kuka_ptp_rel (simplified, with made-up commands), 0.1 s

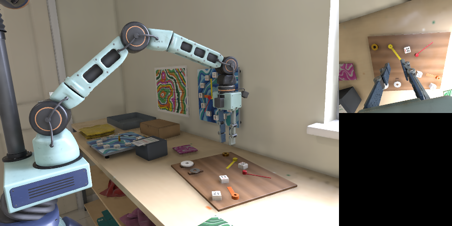R joints 18 46 0 68 0 67 -18, 613 -190 120, -1 0 -100, -1 -100 0, 37. Torso joints 307. Base. Camera -68 -820 404, 54 82 -18, 83 -56 -7

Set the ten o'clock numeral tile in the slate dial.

PTP_REL {A1 1.29, A2 2.66, A3 -0.06, A4 -3.53, A5 0.08, A6 0.87, A7 -1.33}
